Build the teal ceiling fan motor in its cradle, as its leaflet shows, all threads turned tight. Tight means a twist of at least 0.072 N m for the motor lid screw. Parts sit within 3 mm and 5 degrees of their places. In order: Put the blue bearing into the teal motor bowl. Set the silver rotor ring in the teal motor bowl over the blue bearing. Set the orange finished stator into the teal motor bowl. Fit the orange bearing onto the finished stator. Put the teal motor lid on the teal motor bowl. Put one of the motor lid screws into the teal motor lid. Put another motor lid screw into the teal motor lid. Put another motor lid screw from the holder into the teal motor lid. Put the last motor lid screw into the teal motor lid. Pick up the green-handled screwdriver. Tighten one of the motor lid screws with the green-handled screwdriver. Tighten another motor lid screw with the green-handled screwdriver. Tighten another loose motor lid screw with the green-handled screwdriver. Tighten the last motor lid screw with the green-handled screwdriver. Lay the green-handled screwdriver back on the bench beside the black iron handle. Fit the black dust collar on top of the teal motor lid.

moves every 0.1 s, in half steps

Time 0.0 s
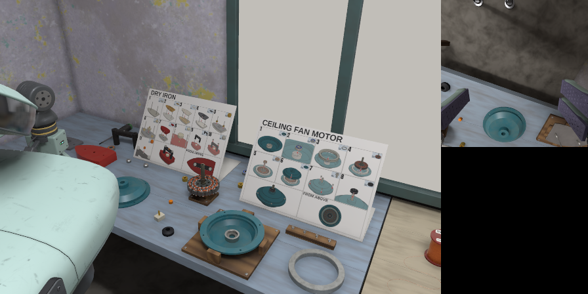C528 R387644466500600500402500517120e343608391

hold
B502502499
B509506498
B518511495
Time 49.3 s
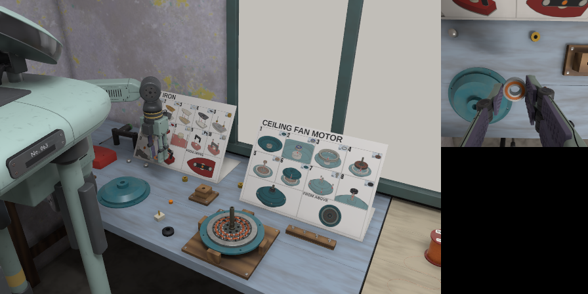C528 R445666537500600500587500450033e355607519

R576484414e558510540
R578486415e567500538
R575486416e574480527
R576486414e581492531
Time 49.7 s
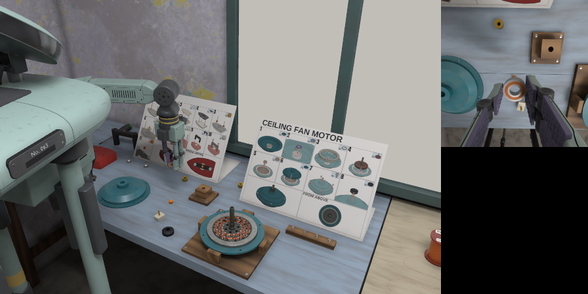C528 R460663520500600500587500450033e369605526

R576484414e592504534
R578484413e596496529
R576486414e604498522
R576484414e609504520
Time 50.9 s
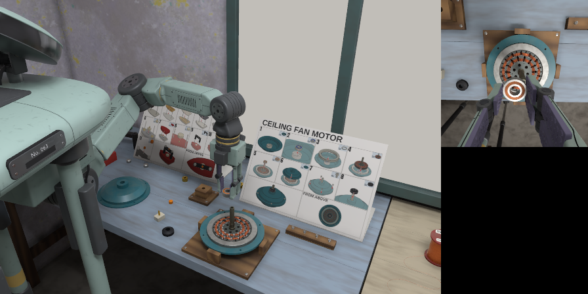C528 R506655467500600500587500450033e435603526

R523540475e538534497
R506542493
R500528500
R500512500
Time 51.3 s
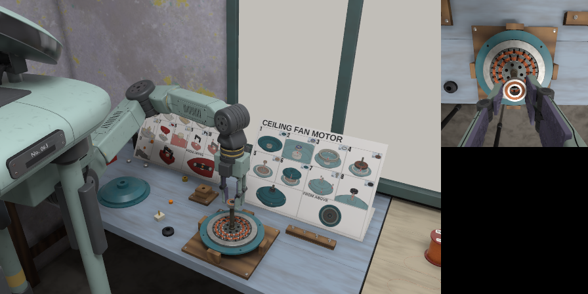C528 R508662466500600500587500450033e441608526

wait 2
R500500502
hold
R500504502
R498508501
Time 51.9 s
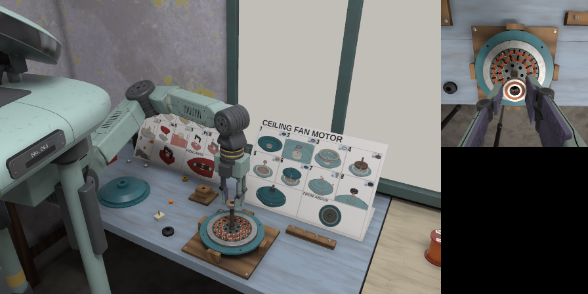C528 R508663466500600500587500450033e440609526

R498512501
R500512500
R500510500
R500510500
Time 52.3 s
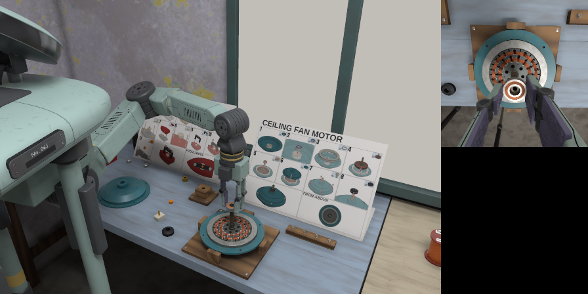C528 R507665466500600500587500450033e440610526

R500506500
hold
hold
hold
R500514500
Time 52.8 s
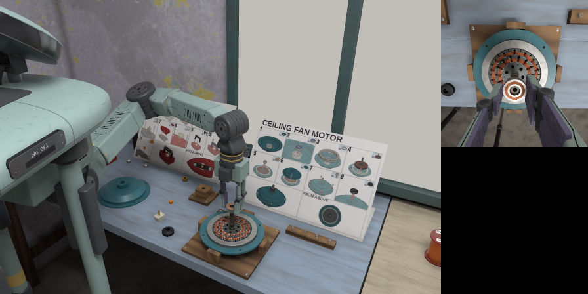C528 R507666466500600500587500450033e440610526

R500528500
R500540500
R500540500
R500540500
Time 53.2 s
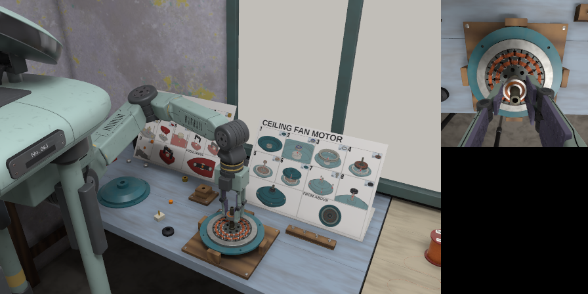C528 R507674466500600500587500450033e441613527

R500536500
R500530500
R498522500
R500518500
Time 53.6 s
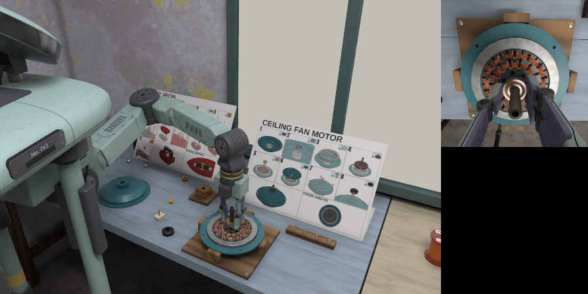C528 R507679466500600500587500450033e441616528

R500516500
R500510500
hold
hold
hold
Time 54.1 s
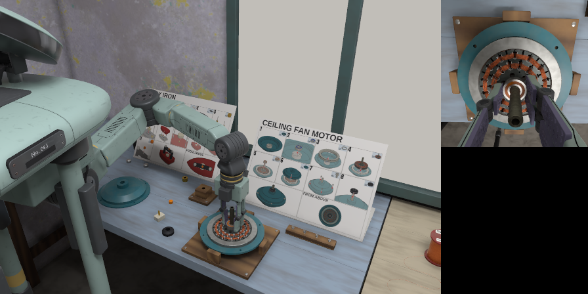C528 R507681466500600500587500450033e441617528

R500500500500500500515
hold
hold
hold
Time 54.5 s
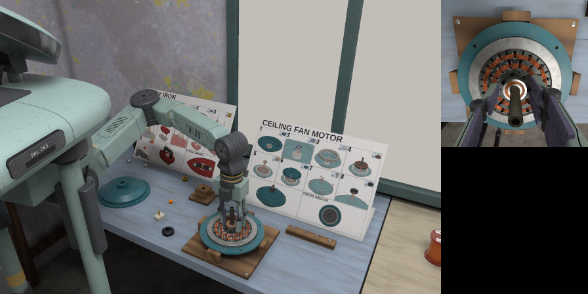C528 R507681466500600500587500450048e441617528

hold
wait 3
R500482500
R500460500
R500438500
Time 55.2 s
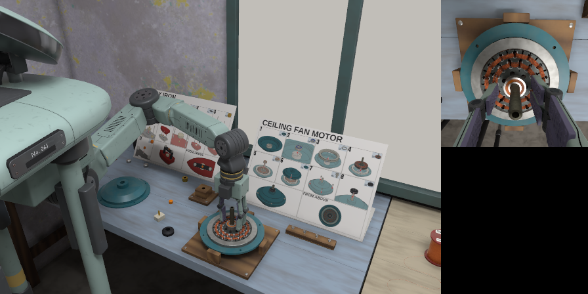C528 R507678466500600500587500450048e441615528

R500426502e493474496
R500416502
R492416506500498500512
R463444524500496500500
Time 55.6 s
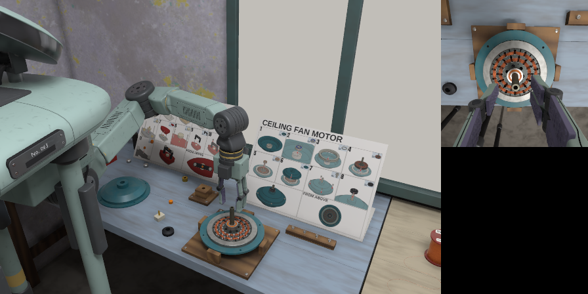C528 R507661466501600500587499450048e439608526

R430474546500494500500
R412500560500492502500
R407506563500490502500e392518534
R410510560500490502500e391526530
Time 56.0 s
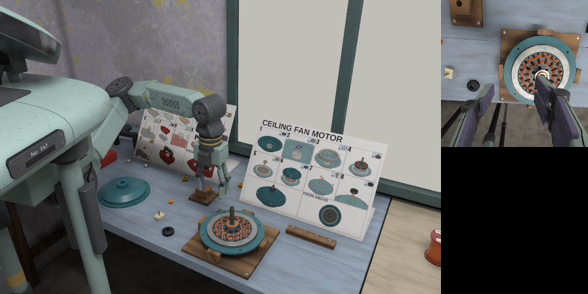C528 R491658477501600500589499455060e420608533

R408512561500490502500e385526522
R407512563500490502500e381526513
R408510561500490502500e381530505
R408510561500492502500e381534496
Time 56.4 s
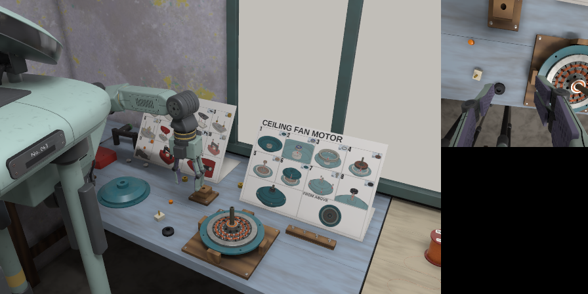C528 R473661489501600499592499462060e396614536

R408508561501492502500e371512481
R410508560502490500500e371496465
R410508562502490500500e374510459
R410510562500492502500e381506449
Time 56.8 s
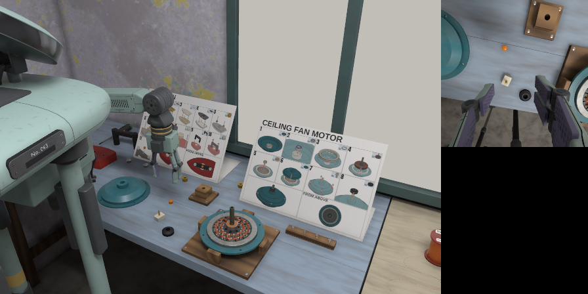C528 R454662502501600500595499468060e369617530

R410512562500492502500e382498437
R408510561500490502500e390502430
R408508561502490500500e400496423
R409508563501490502500e410502425
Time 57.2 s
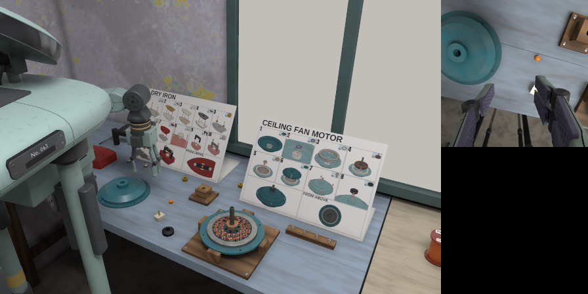C528 R436664514501600499596499474060e346618517

R410508562501490502500e425514431
R410510560500490502500e434508429
R413512558500492500500e443492425
R427522550502492500500
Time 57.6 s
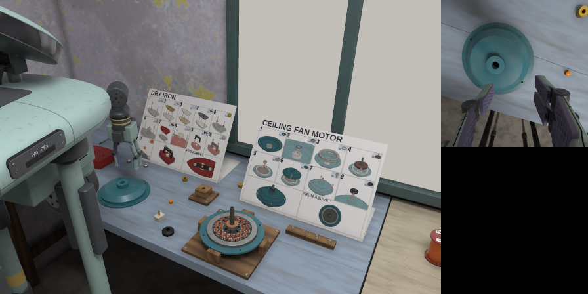C528 R417666527501600499598499480060e331619501

R445534537
R470540521
R489534510
R500520502
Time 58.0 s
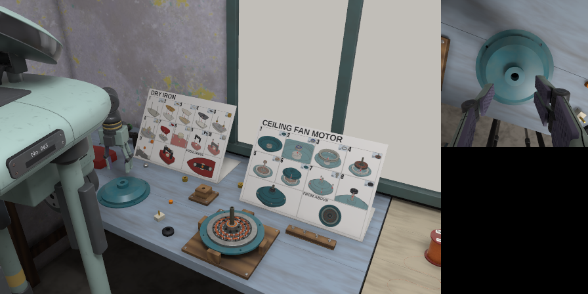C528 R409673532500600500598499482060e327623496

hold
R500500498500498500500
hold
hold
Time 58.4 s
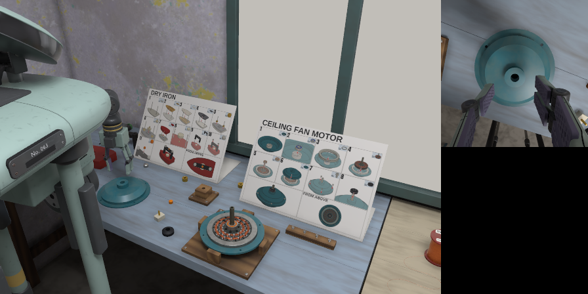C528 R410674532500600500599500483060e327623496

R500516500
R501532502
R501546502
R501548502
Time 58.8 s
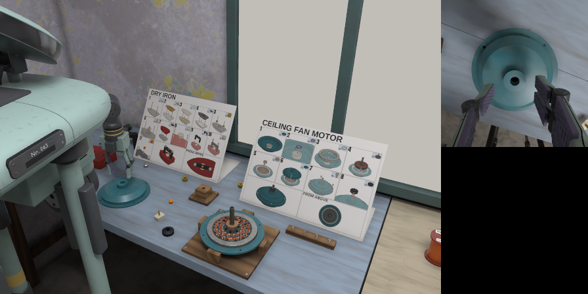C528 R410680533500600500599500483060e327626497

R500546500
R500540500
R500526500
R500516500
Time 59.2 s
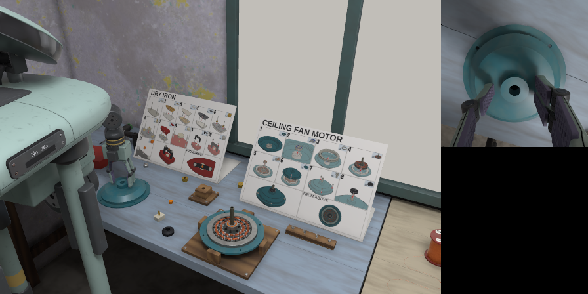C528 R410688533500600500599500483060e327630497

hold
R500502500
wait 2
R500500500500500500460
R500500500500500500460
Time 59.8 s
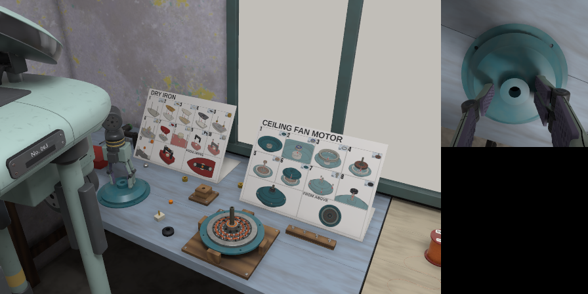C528 R410689533500600500599500483060e327630497

R500500500500500500460
R500500500500500500460
R500500500500500500460
R500500500500500500460
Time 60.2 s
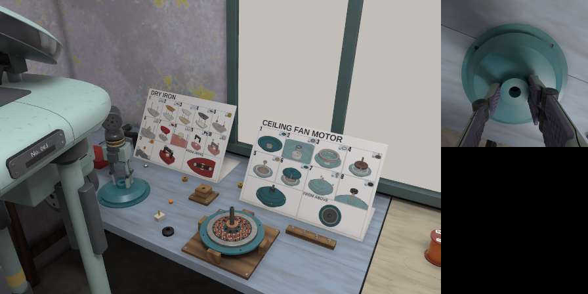C528 R410689533500600500599500483041e327630497

hold
hold
hold
hold
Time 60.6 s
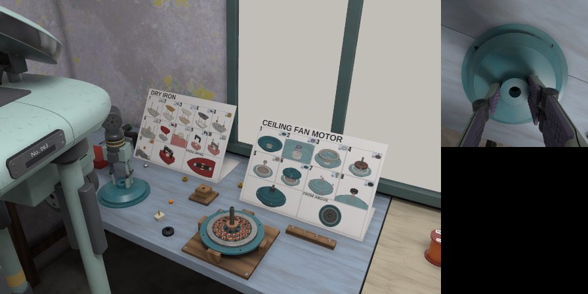C528 R410689533500600500599500483040e327630497

hold
hold
R500484500
R500466500
R500448500
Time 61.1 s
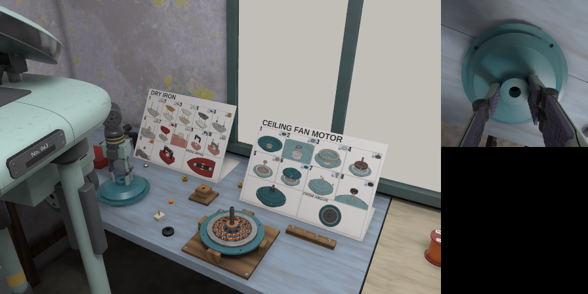C528 R410685533500600500599500483040e327628497

R502436499
R515422489
R532420479500504500500
R557440461500508500500e536464538
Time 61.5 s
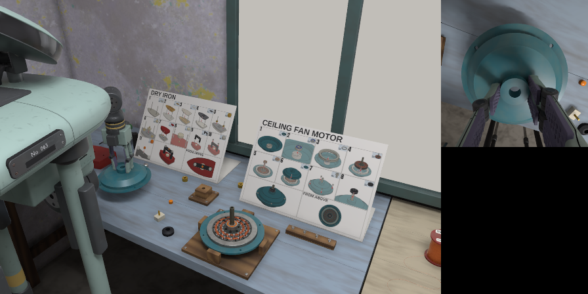C528 R414670530500600500598500482040e329620498

R580462446500510500500
R592476439500510500500
R593476437498510500500
R593476437498510500500
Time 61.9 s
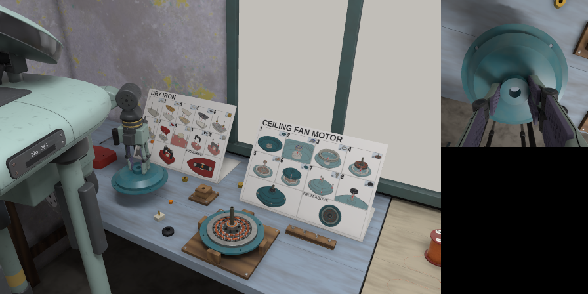C528 R432664517500600500597500475040e341613510

R593476437500512500500
R595476436500512500500
R593476437500512498500e604482560
R592478439499510498500e610500561
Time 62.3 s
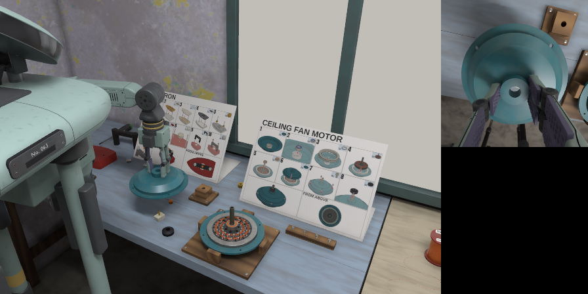C528 R451660504500600500594501467040e360604521

R592478439499510498500e619496553
R592476439500510500500e628498547
R593476437500512500500e629494535
R593476437499512498500e627486518
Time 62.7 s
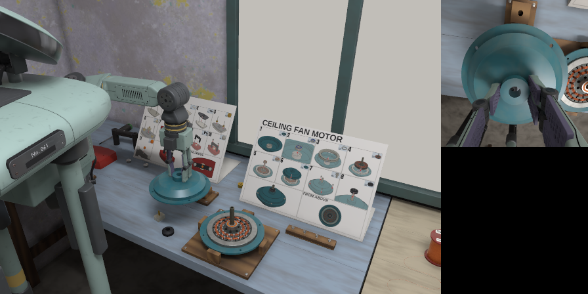C528 R470655491499600500592501460040e386603531

R593474437500510498500e631496513
R592476439500510498500e630500502
R592478439500512500500e625490489
R593476437500512500500e618480476
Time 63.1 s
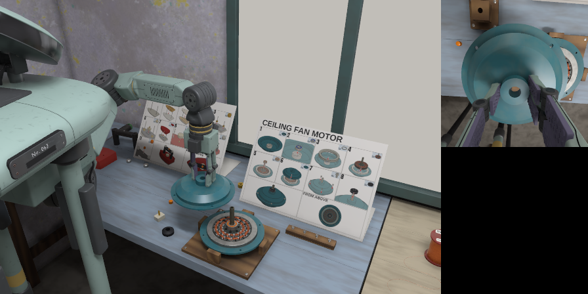C528 R488651479499600500588501453040e413602531

R593474437500510498500e621504477
R590478438499510498500e617512472
R582488447499510498500e595506467
R555510463
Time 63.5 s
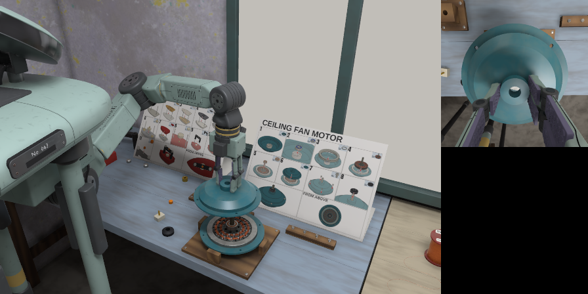C528 R506648467499600500585500447040e436602525

R525532484
R504538499
R500526502
R500512502
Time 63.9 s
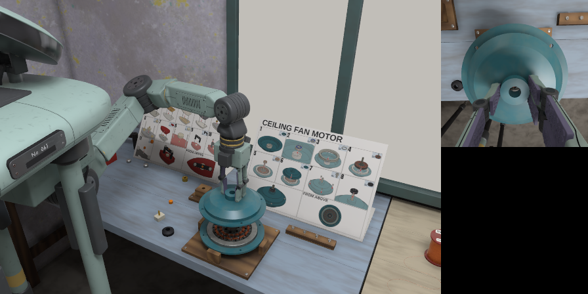C528 R508654466500600500585500447040e440604524

hold
hold
hold
R498506500
R498516500
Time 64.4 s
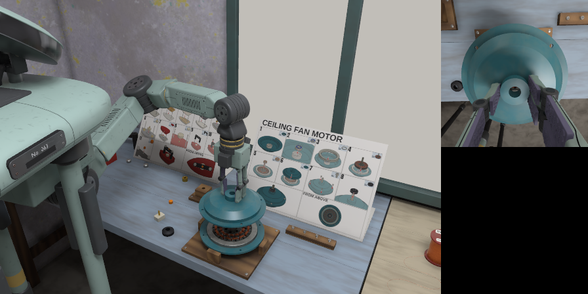C528 R508655466500600500585500447040e439605525

R500524500
R500528502
R500534500
R498540500
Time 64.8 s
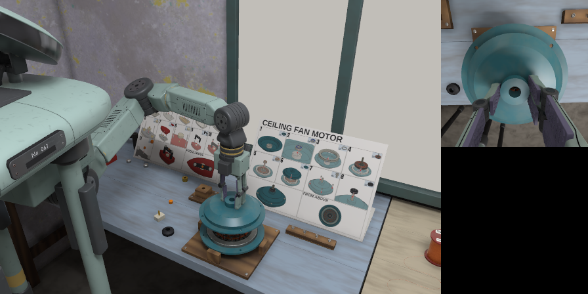C528 R507662466500600500585500447040e440607526

R500544500
R500544500
R500538500
R498528500
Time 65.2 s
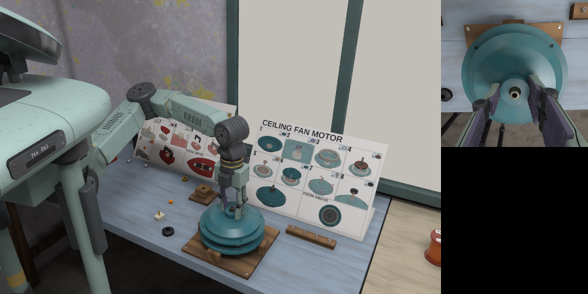C528 R507671466500600500585500447040e440611527

R500514500
hold
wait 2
R498498500
R498500500
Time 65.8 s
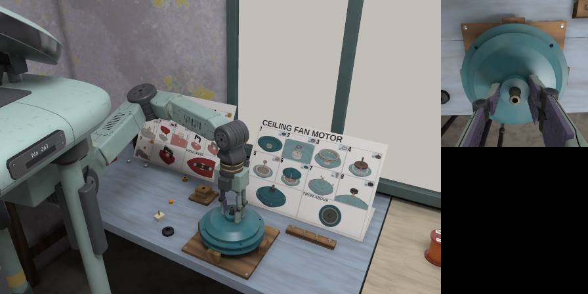C528 R507673466500600500585500447040e440612527

R500504500
R500506500
R500508500
R500508500e503512503
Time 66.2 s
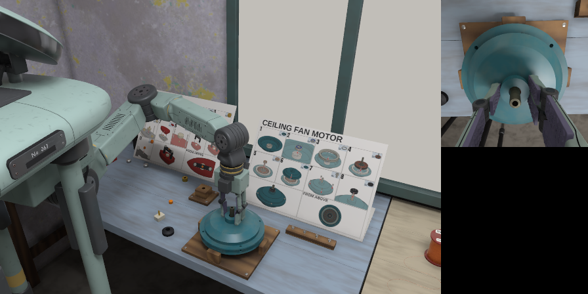C528 R507675466500600500585500447040e441612527

R500510500
R500510500
R498506500
hold
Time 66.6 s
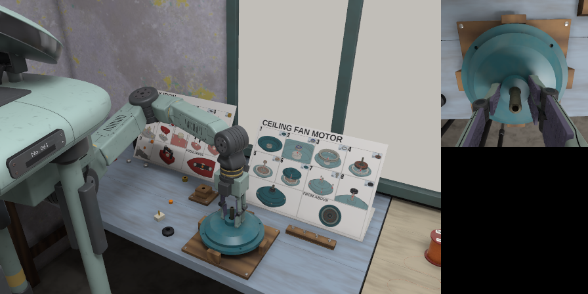C528 R507677466500600500585500447040e441614527

R500498500
hold
hold
R500500500500502500519
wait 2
